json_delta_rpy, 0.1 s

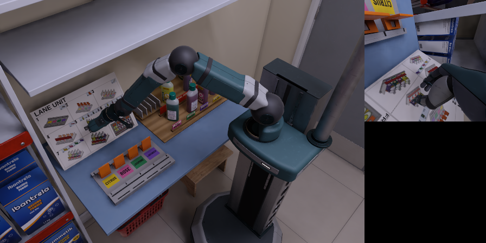R 463 -587 1008, -17 -71 -69, 99 -10 -13, 21, tips 16 29 124, 21 64 126, 5 65 125. Base. Camera 806 369 2022, -47 -51 -72, -74 67 1

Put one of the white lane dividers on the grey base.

{"base": {"forward": -24.8, "left": 0.0, "turn_left": 0.1}}
